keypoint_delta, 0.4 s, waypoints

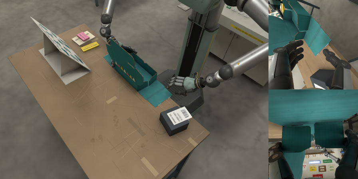R -56 1002 1025, 57 50 -65, 76 -1 65, 126, tips 0 -94 132, 23 89 137, 0 90 136, -23 91 136. L 237 962 754, -71 65 28, 61 76 -23, 56, tips 0 38 145, 23 -36 146, 0 -36 146, -23 -36 147. Base. Camera 1053, 1 79 61, 100 -1 0

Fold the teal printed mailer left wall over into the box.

R500500500501500500501500501t500503501i500501499m500499500r500500500 L504531497499501500496492501t500500500i500500500m500500500r500500500 B500500500
